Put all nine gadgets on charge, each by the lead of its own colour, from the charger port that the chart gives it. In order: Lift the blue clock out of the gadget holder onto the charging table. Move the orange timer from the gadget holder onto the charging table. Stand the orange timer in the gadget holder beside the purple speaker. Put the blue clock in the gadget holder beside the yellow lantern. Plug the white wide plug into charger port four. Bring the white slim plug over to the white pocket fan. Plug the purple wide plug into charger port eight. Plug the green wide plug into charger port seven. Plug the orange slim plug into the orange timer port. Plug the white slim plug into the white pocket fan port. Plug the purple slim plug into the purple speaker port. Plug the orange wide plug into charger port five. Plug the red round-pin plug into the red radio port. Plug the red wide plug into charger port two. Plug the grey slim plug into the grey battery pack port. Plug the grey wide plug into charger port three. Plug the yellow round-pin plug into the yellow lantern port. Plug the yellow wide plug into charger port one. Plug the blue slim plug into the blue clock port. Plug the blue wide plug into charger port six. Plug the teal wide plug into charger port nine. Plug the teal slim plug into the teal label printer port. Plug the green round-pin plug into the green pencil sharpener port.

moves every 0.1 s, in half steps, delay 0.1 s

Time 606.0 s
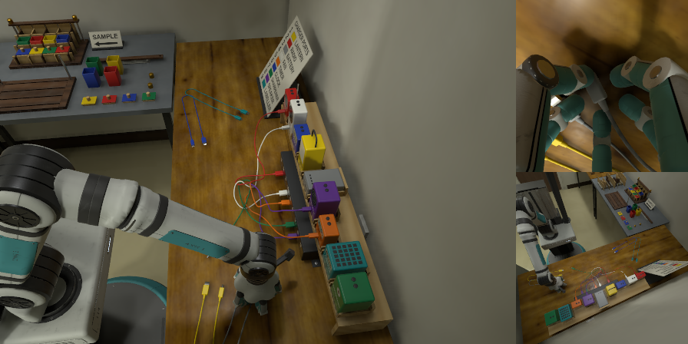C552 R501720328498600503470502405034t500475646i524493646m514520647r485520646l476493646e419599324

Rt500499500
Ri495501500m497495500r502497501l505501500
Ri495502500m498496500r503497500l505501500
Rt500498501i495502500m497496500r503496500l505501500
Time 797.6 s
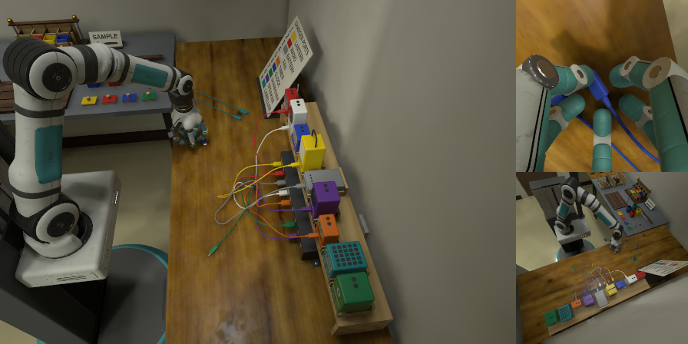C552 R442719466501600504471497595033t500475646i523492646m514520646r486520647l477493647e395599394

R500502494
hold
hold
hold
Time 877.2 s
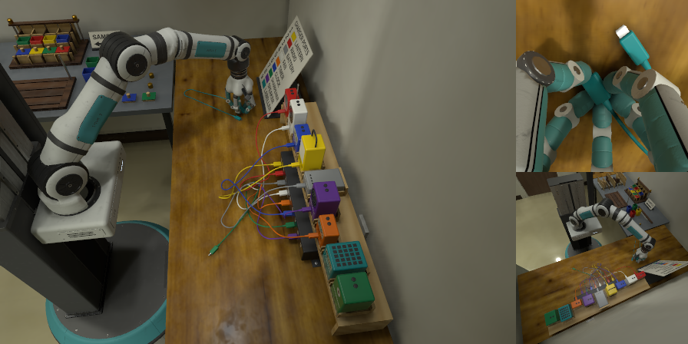C552 R485721510502600498418502557022t500471647i515495648m508512647r492511647l486495648e417622442

hold
R498504498m499498499
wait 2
R498500498t500505499i495501497m498497498r503496498l506502497
R498494498i494502497m497496498r503496497
R496490498
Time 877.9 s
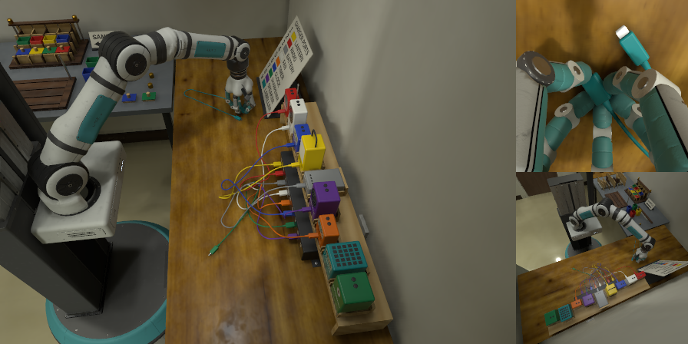C552 R485721510502600498418503557021t500472647i515496647m508512646r492511647l486496647e417622442

R496488498
R496488500
R496488500
R494488502
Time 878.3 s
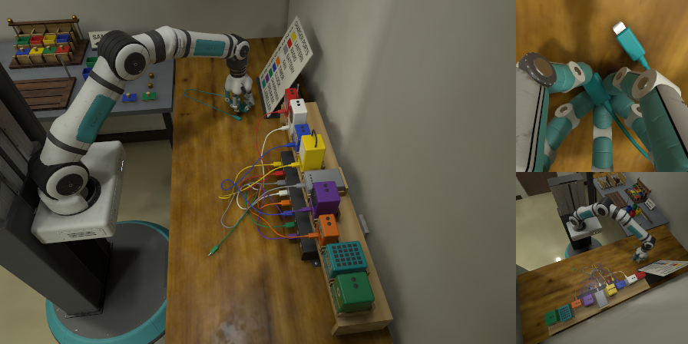C552 R484719510502600499418502557021t500472647i515496647m508511646r492511646l486496647e416621442

R494488502
R496490500
hold
hold
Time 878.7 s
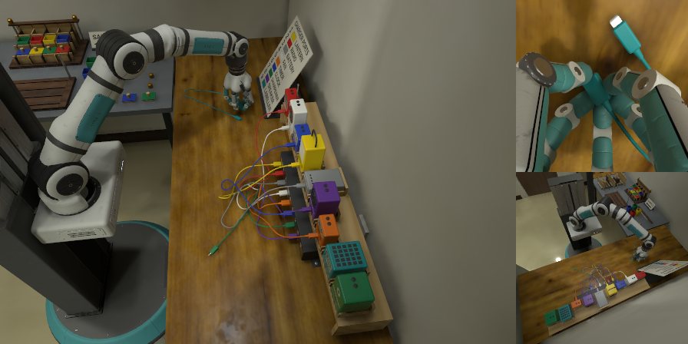C552 R484717511502600499418502557021t500472647i515496647m508511646r492511646l486496647e416621442

hold
Rt500507497i491502495m496494496r505493496l509503495
R498496498m496493496r505492496l510503495
R498494498i490503495
R498494498
hold
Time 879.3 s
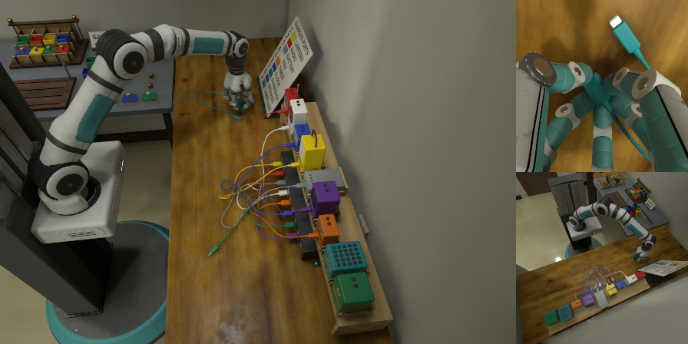C552 R484717511502600499418502557020t500473647i514496647m508511646r493511647l487496647e416620442

hold
R498494498i491502496r504493496l509502495
Rt500503499i493502496m497496498r503495497l507502496
R500494498i493502496r503496497
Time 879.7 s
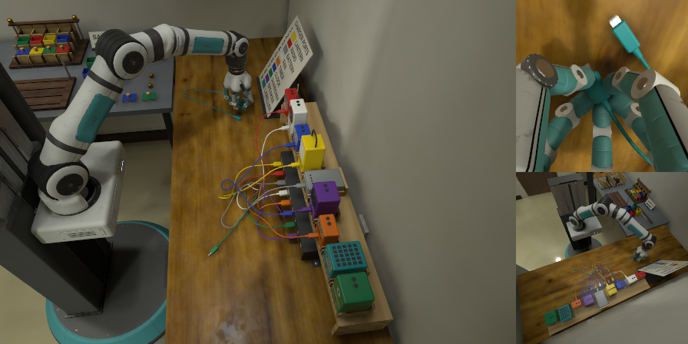C552 R484716511502600499418502557015t500477645i514495647m508510646r493510646l487495647e416620441

R500494500t500500501i494502497m498498499r502497498l506503497
hold
Rt500500501i495502498r502498499l505502498
hold
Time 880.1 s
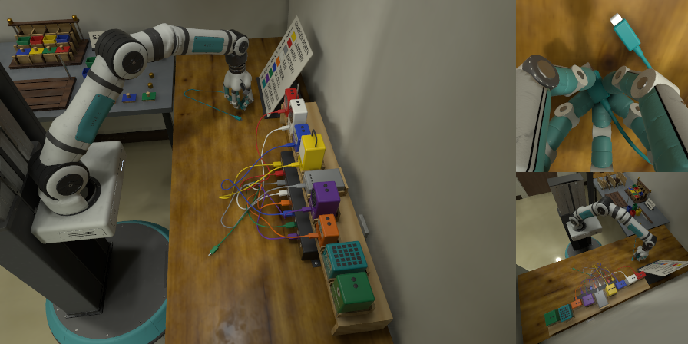C552 R484716511502600499418502557016t500477646i515495648m508510646r493510646l486495648e416620441

hold
R498496496t500502499i492503496m497496498r503496498l508503496
R498494496t500505498i488504494m494493496r506492495l512505494
R498494498t500506497i486505492m493491494r507490494l514505492
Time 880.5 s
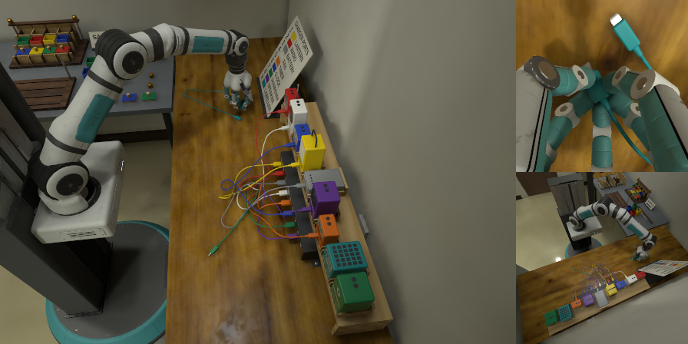C552 R484715511502600499418502557015t500477646i514495648m507509646r493509646l487495648e416620441

R498494500
Rt500506497l514505492
hold
hold
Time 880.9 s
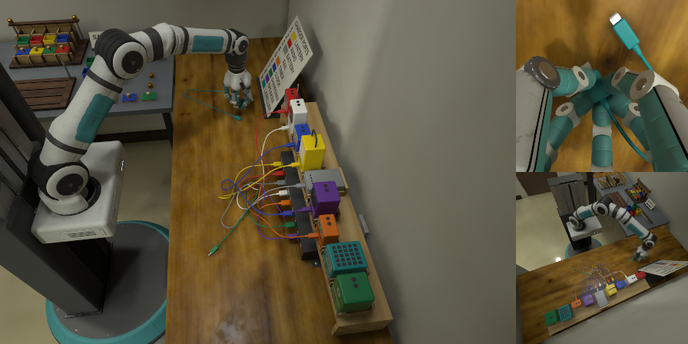C552 R484715511502600499418502557013t500477646i514495648m507509646r494509646l487495648e415620441

R496480484498498494500t500507497i485505492m493491494r507490493l515505491
R493460468498498488500
R485442448496496484500
R478436431495494480500i485505491
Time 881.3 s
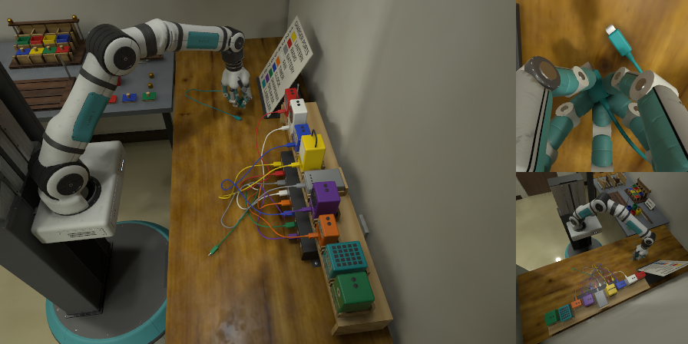C552 R482708504509600497417509556013t500477646i514495648m506509646r494508646l487495648e410612436

R466442421491492476500
R456454415489488476500
R452468411489486476500
R454476407489484476500
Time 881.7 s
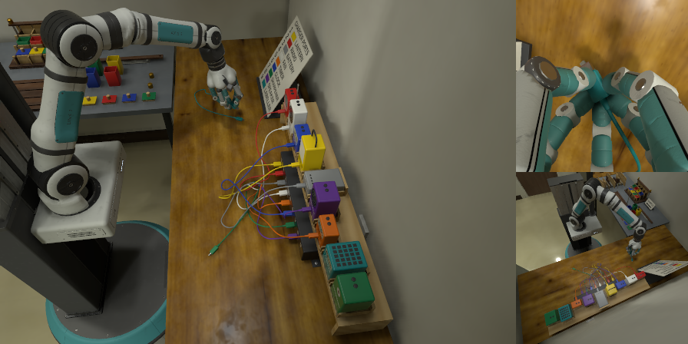C552 R473697484530595492417531546013t500477646i514495648m506509646r494508646l487495648e394598421

R458480405489482474500
R466480403491482472500
R483482400493480472500
R503482398495482470500
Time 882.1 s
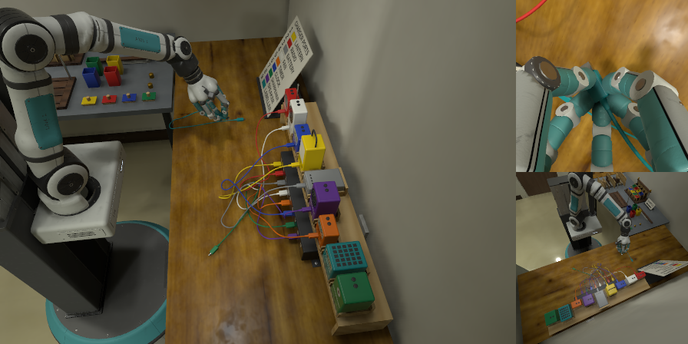C552 R469694465549587492419548533013t500477646i514495648m506509646r494508646l487495648e378590403

R530484407495486470500
R552486417497488472500
R568488426497492476500
R572488426497494480500
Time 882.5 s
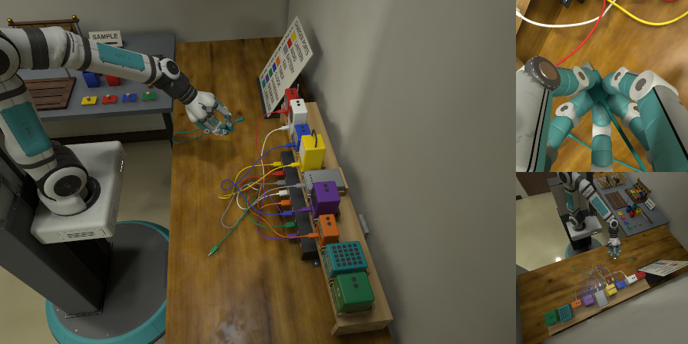C552 R479690447566575496428565524013t500477646i514495648m506509646r494508646l487495648e371589395

R568490422496496482500
R562488416496498484500
R550490409496500488500
R540492403496500490500
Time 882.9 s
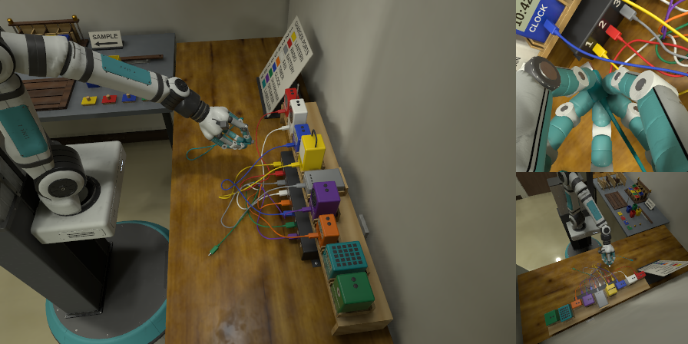C552 R494688426574567496435574520013t500477646i514495648m506509646r494508646l487495648e371589394

R535492399496500492500
R529494397496502494500
R523494397494502496500
R517496396494502498500
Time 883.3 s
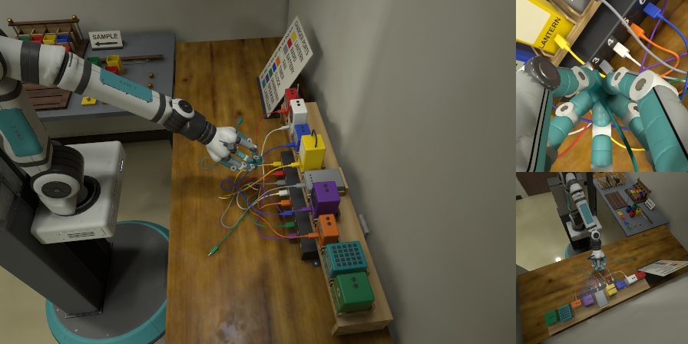C552 R499688407577564494438576518013t500477646i514495648m506509646r494508646l487495648e370589393

R513496394494502500500
R509496394494502502500
R503498396494502502500
R497500396494502502500
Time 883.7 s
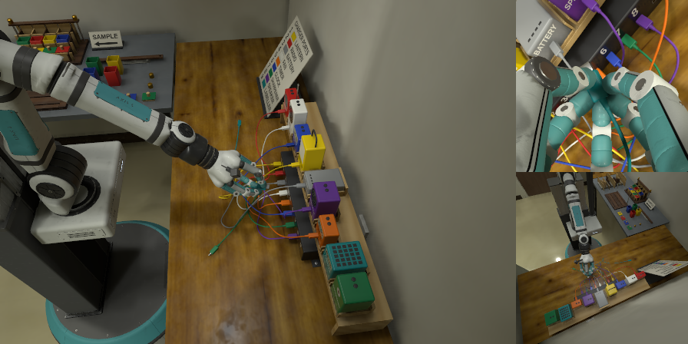C552 R501687384576564491437576515013t500477646i514495648m506509646r494508646l487495648e370589393

R489500396494502502500
R483502398494500502500
R481508397494496504500
R484518408494490506500
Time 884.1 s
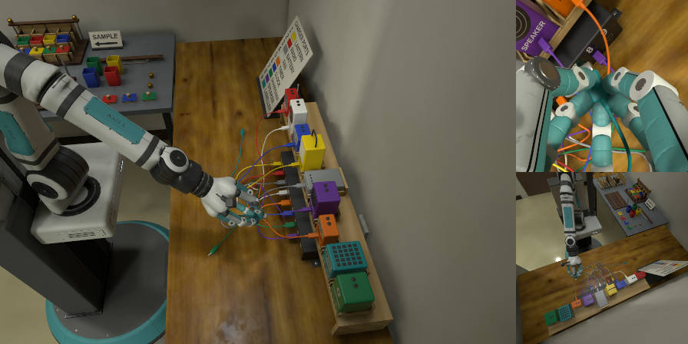C552 R498688361575565489436576511013t500477646i514495648m506509646r494508646l487495648e371589392

R505538450496478510500
R530554497500466514500
R550566515502466516500
R558566509502474514500
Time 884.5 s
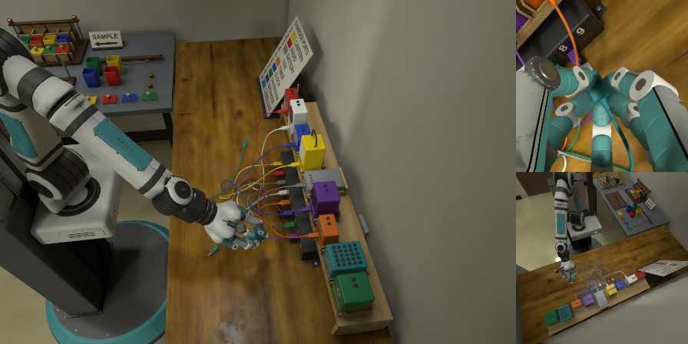C552 R505702357568573506427568494013t500477646i514495648m506509646r494508646l487495648e387591385

R550556497502486510500
R536538489500494504500
R518518490500498500500
hold
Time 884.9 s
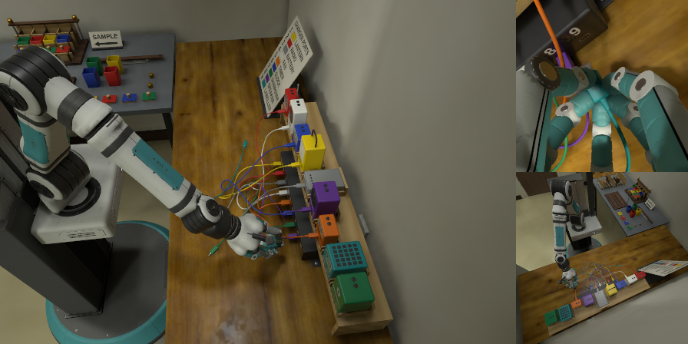C552 R512709356565576509425565491013t500477646i514495648m506509646r494508646l487495648e400596380

hold
hold
hold
hold
R510508500
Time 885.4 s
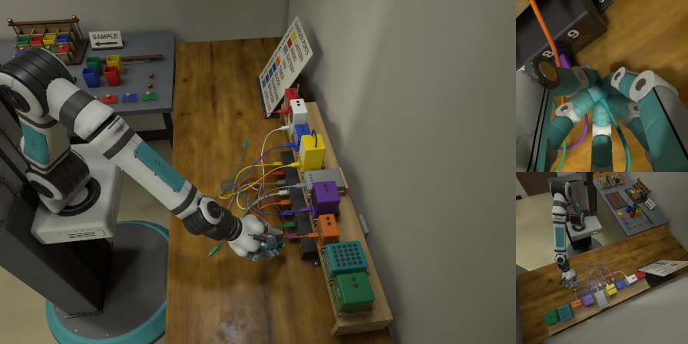C552 R512709356565575509425566491013t500477646i514495648m506509646r494508646l487495648e400596380

R520518503
R526524503498500500500
R526524503
R526522505
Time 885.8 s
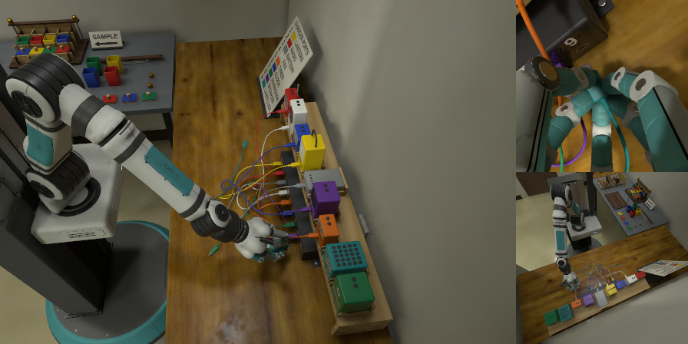C552 R518715357565576508425565490013t500477646i514495648m506509646r494508646l487495648e406599378

R522520505
R512512500
hold
hold
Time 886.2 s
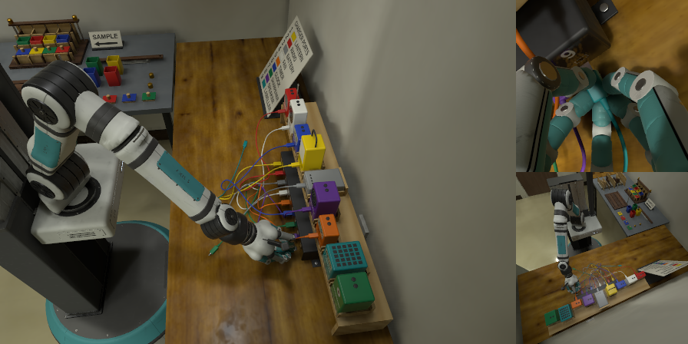C552 R521718357565576508425566490013t500477646i514495648m506509646r494508646l487495648e410601378

hold
R506502502500498500500
R514506504
R512506504
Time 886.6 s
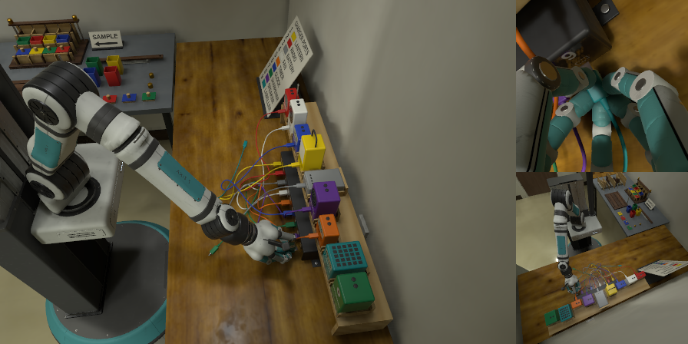C552 R522718357565576509425566490013t500477646i514495648m506509646r494508646l487495648e411601377

R504504504
R500504504
R500504504
R502504502
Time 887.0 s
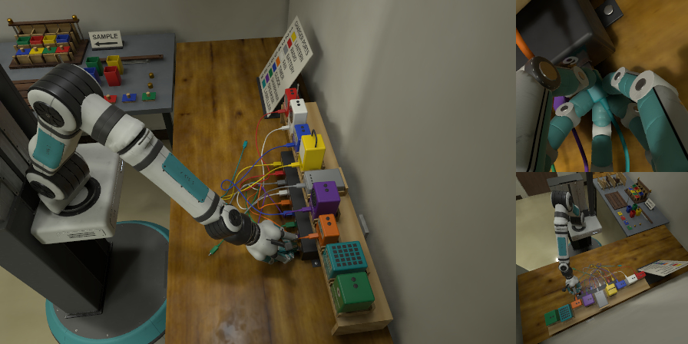C552 R523720358565575509425566490012t500478646i514495648m506508645r494508646l487495648e412602377

R502502502
R500504502
R500504502
R502504502
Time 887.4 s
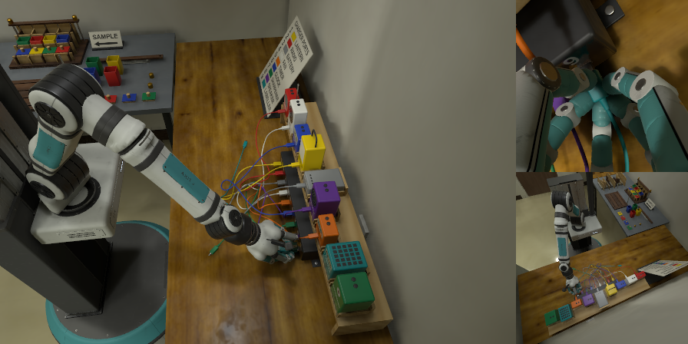C552 R523720358565575509426566490012t500479645i514495648m506509645r494508646l487495648e413602377

R502502502
R504502502
R504500500
hold
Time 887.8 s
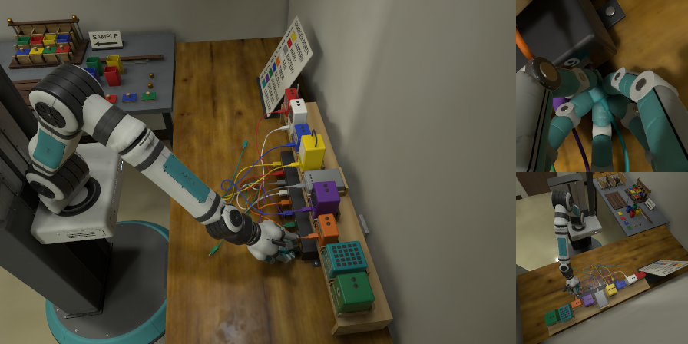C552 R524719358565575509426566490012t500479645i514495648m506509646r494509646l487495648e413602377

hold
R502500502
R502498502
R504496502
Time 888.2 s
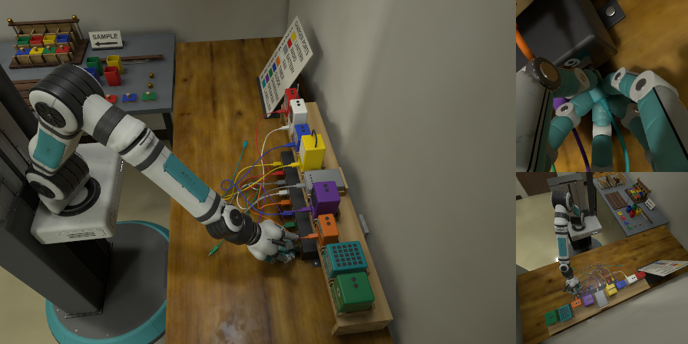C552 R524719358565575509425566490012t500480645i514495648m506509646r494509646l487495648e413602377

R504494502
R506494502
R506494500i484505491m494490494r507490493l516506491
R508494500
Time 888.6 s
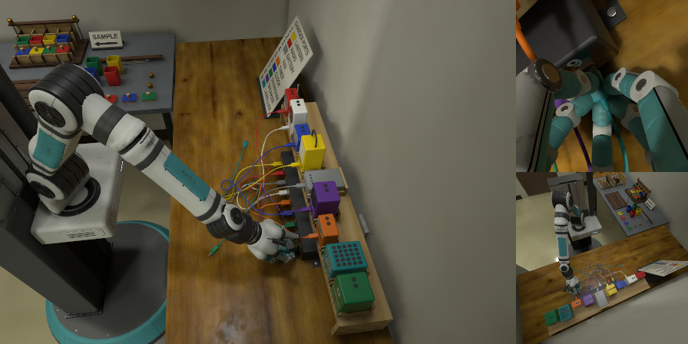C552 R524719359565576509425565490010t500482644i514496648m505509646r494509646l487496648e413602377

R510494500
R510494502
R510494502t500502499r507489493
hold
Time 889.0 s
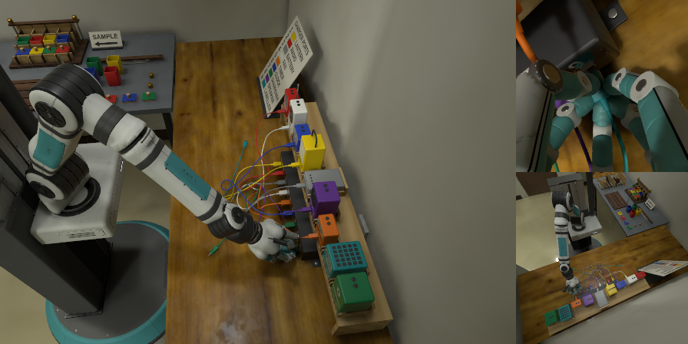C552 R524719359565576509425565490010t500483643i514496648m505510646r494509646l487496648e413602378

R510494500
Rm494489493
hold
hold
R506494500
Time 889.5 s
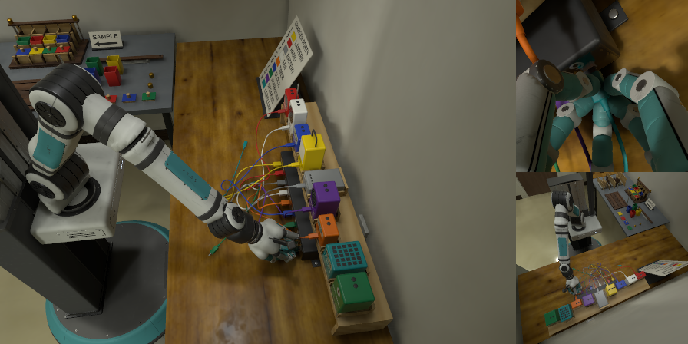C552 R524719359565576509425565490010t500484643i514497648m505510646r494509646l487496648e413602378

R504494498
hold
R504494496
R506492498
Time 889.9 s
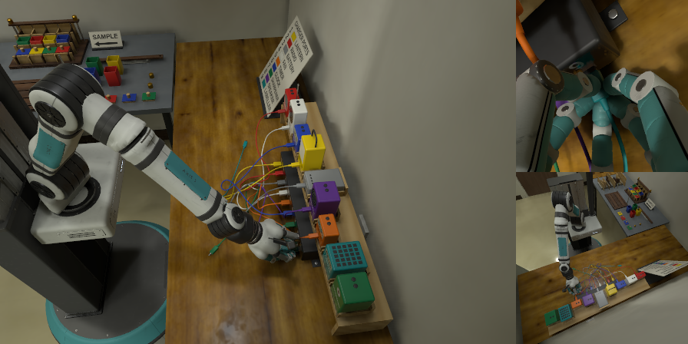C552 R524718358565576509425565490009t500484643i514496648m506509646r494509646l487496648e413602377

R508492498
R510492500
R512494500
R514494500
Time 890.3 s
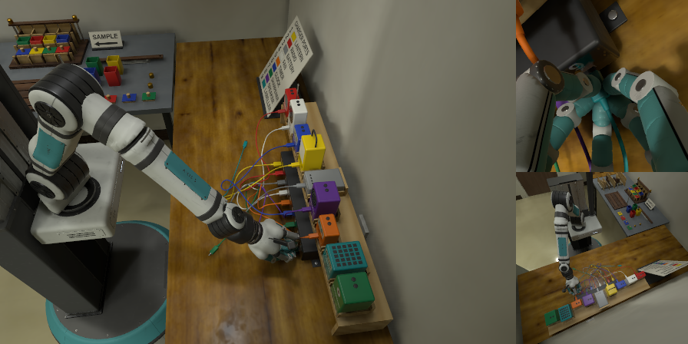C552 R524718358564576509425565490009t500484643i514496648m506509646r494509646l487496648e413602377

R514494500
hold
Rm493489493r508488492
hold
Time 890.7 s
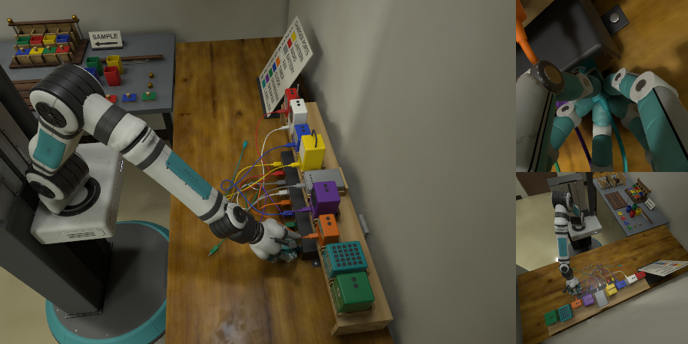C552 R525718359565576509425565490009t500485643i514496648m506509646r494509646l487496648e413603377

R508494500
Rt500502499i482505490m492488492r509487491l519506489
R510496500t500503498i480506488m491486490r510485489l520506487
R512496500r511485489l521507487
Rt500503499i479506488m490485490
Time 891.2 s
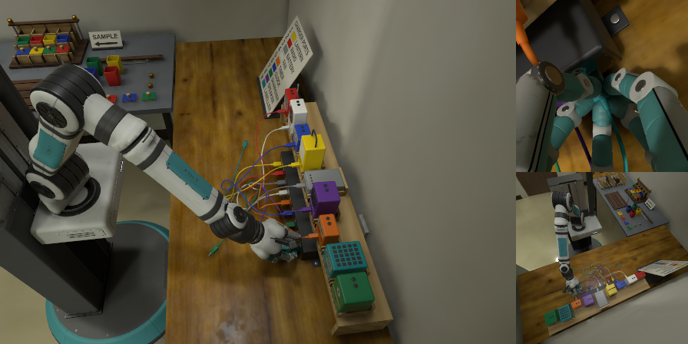C552 R525718359565576509425565490008t500486642i514496648m506509646r494509646l487496648e413603377

hold
Ri479506487
Rr511484489l521506487
hold
R504498500
R500500500t500503498i478506487
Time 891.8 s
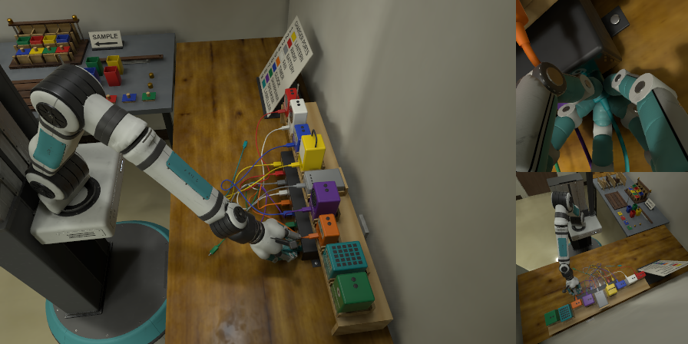C552 R525718358565576509425565490008t500486643i514497648m506509646r494509647l487496648e413603377

R498500500l522507487
R496498500
R496498500r511485489
R496498498
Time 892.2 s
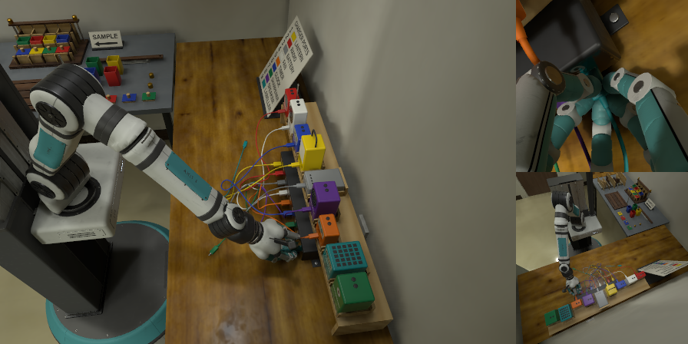C552 R525718358565575509425566490006t500485643i514495649m506507646r494507646l488495649e413602377

hold
R496498500
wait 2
R498498500
R500498500i478508486
R502498500t500503499i484506489m493492493r507492492l515506489
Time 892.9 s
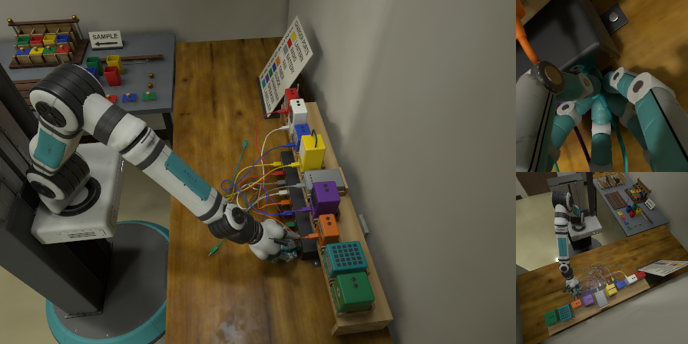C552 R525718358565575509425566490006t500485643i514494649m506507646r494507646l487494649e413602377

Rt500498502i497502495m501502498r499502498l502502495
Rt500495503i505499497m506509500r494509500l494499497
Rt500494504i506498499m506510501r493510501l493498499
Rt500494503i506498499r495508501l493498499
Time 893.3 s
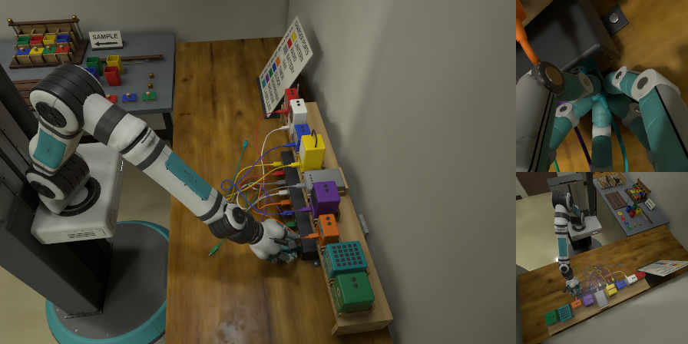C552 R525718358565575509425566490015t500483645i516495646m509512645r491512646l485495646e413602377

R498498500t500495502i503499500m502504501r498504500l496499500
R496492500t500494501i503499500m502502500r498503500l495499500
R492486498i501500501r499501500l496499501
R484482498t500495500i502499500m502502500r498502500l497499501
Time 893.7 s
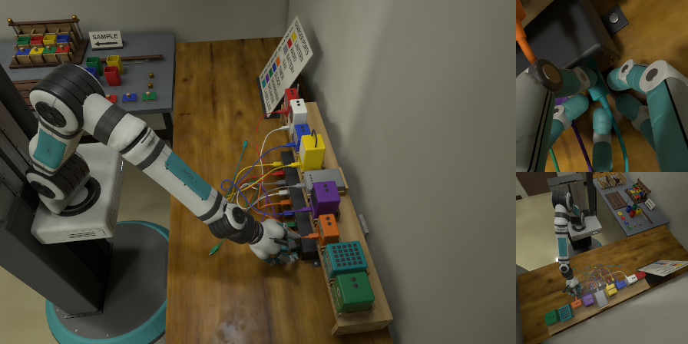C552 R525717358565575509425566489029t500477647i521493646m513518646r487518646l479493646e412602378

R476482497t500496500i502499500
R468478497t500495500i503499500m502503500r498503500l498499500
R462472495t500499499
R460466495i503499500m502502500r498502500l498499500
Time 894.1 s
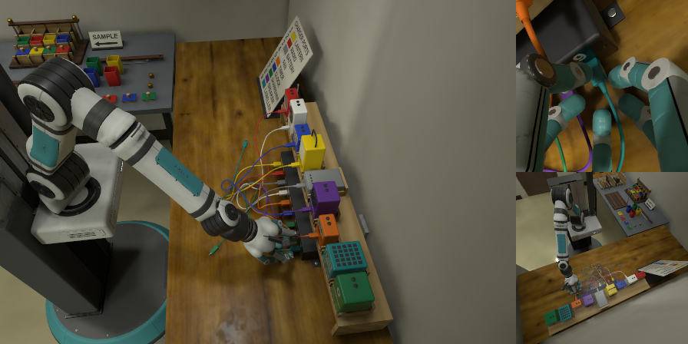C552 R519713358565575509425566490036t500471647i523492646m514520646r486520646l476492646e405598379

R464464495
R478476497t500501500
Rl499500500
R498500500
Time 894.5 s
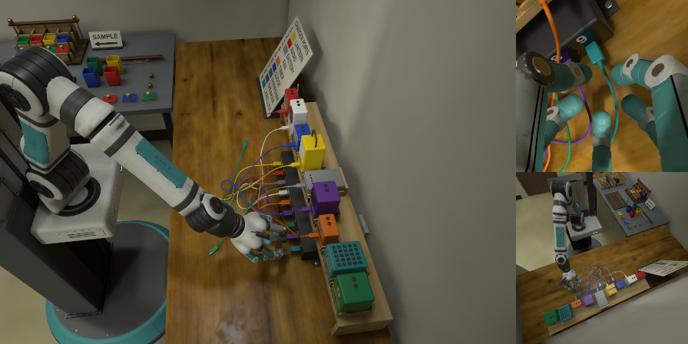C552 R513707357565575509425566490038t500473646i526491646m516521646r484521646l475491647e399595381

hold
R496496500t500498500i502500500m501502500r499502500l498499500
R486480508504508498500t500494500i505498500m503505500r497505500l494498500
R476462519510518496500t500493500i506498500m504506500r496506500l494498500
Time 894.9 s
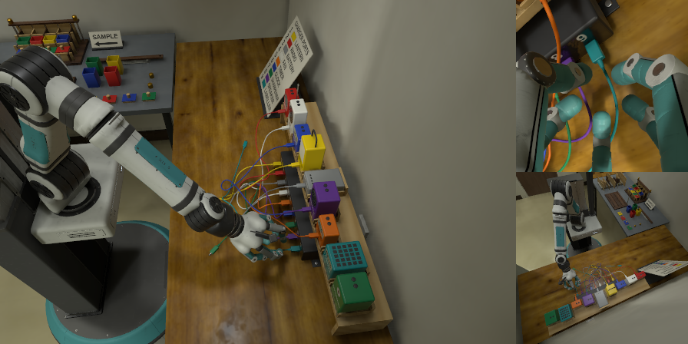C552 R512705358566575508425566494044t500469646i528491646m518524646r482524646l471490646e397595381

R467452535522534493500
R465454547534550491500t500498500
R471466555542556493500
R478480559544554497500
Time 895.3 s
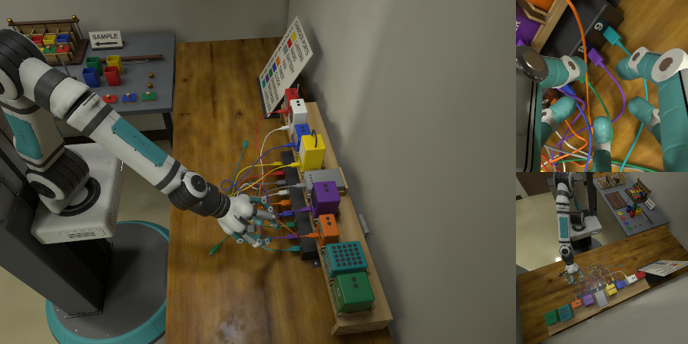C552 R506697367571570502433567532052t500466646i532489646m520528646r480527646l468489647e384591388

R486490560546554499500
R489494558546554497500
R489496554546552497500
R491496550546552497500
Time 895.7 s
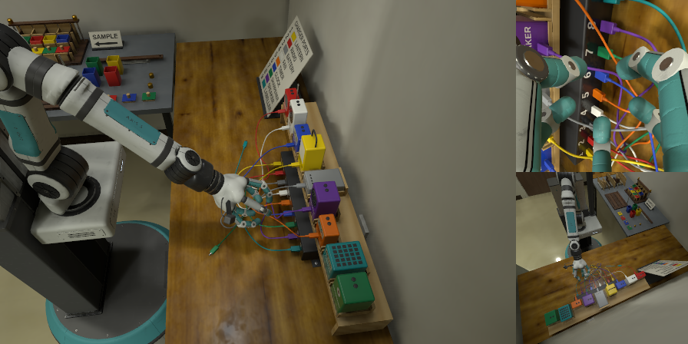C552 R503695380573569497457549576052t500466646i532489646m520528646r480528646l468489647e378590392

R493498548544550497500
R493500546542548495500
R493500544542546493500
R493500544544548491500
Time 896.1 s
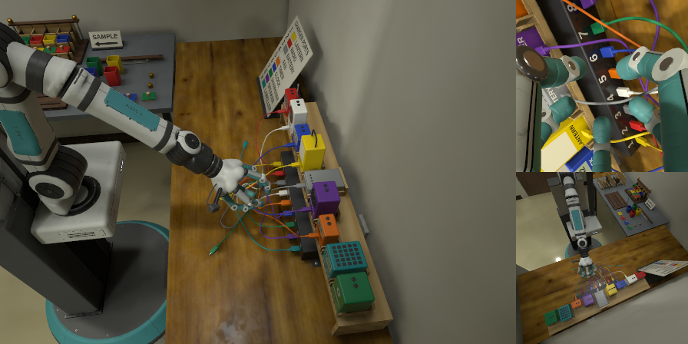C552 R502695390573568492490521597052t500466646i532489646m520528646r480528646l468489647e376589393

R491498546548552489500
R493498546548552491500
R493498546546552493500
R493500544546554493500
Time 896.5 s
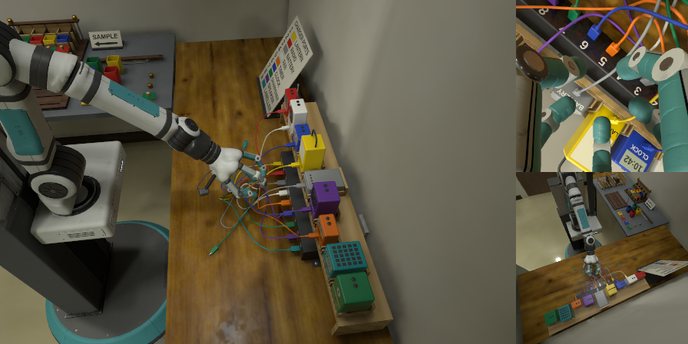C552 R500695400573567487530486594052t500466646i532489646m520528646r480528646l468489647e376589394

R493498544546554493500
R495498544546554495500
R495498544544554497500
R495500544544554497500
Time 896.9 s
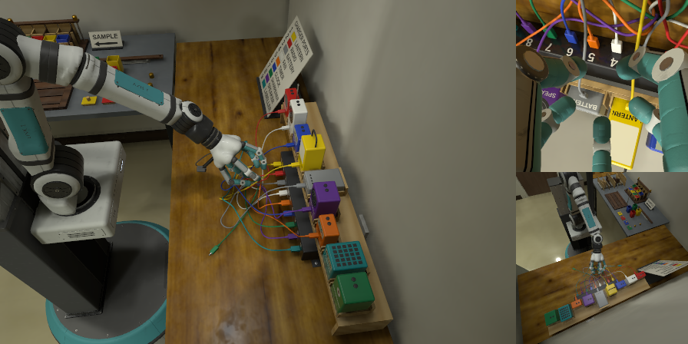C552 R499695410569570480563456564052t500466646i532489646m520528646r480528646l468489647e378590396

R493498542544554497500
R493498542542556497500
R495498542540558499500
R495498542540558499500
